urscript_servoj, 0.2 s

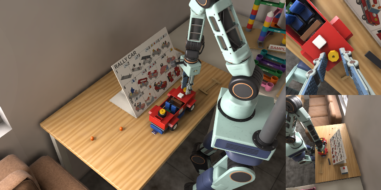R joints 10 29 -35 141 47 22 -126, 254 -206 109, 0 0 -100, 63 -78 0, 34. Torso joints 407. Base. Camera 192 845 1138, 18 -66 -73, -96 -28 1
servoj([0.1832, 0.4995, -0.6088, 2.4523, 0.8267, 0.3858, -2.1994])
rq_move(192)
set_torso([0.407])
set_base([0.000, 0.000, 0.0000])

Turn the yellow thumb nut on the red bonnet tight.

servoj([0.2619, 0.4774, -0.5224, 2.4509, 0.7298, 0.3553, -2.5574])
